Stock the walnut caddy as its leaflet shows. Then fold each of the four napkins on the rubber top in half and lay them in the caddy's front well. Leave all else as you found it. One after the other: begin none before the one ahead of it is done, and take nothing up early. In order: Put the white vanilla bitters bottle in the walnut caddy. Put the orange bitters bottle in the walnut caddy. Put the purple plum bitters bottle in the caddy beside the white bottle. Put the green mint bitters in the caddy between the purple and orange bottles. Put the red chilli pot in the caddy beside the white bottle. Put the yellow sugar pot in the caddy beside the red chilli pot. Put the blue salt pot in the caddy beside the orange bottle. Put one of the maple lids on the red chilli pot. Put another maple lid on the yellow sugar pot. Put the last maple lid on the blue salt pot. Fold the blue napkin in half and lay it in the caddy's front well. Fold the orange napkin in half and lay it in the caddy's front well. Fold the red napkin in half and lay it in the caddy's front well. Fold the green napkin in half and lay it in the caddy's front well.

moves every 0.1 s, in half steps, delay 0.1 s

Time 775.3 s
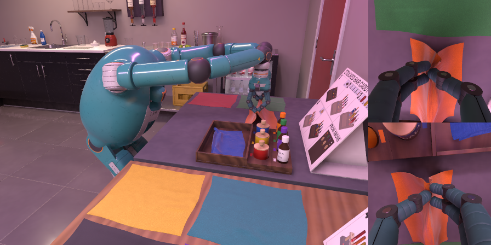C522 R577596525500600500405500531000t500494643i512508645m488507644e510547492 L590597570499600500595501469000t500506643i512493645m488492646e547548631

R478434498e492456485 L478432498
R462442494e488464464 L462440496500500500500
R449450490e484476448 L448450494
R437462485e477482435 L437462487
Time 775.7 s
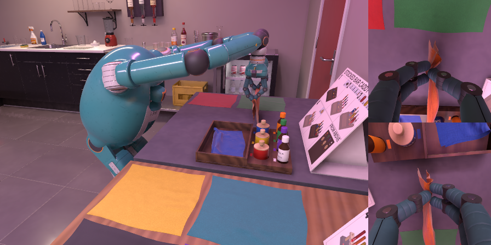C522 R571583525500600500405500531000t500494643i512508645m488507644e508538488 L584583570500600500595500469000t500506643i512493645m488492646e546542632

R430472480 L432470480500500500500e492474515
R429482472 L430480474
R429490464500500502500 L429490466
R430496458 L430496460
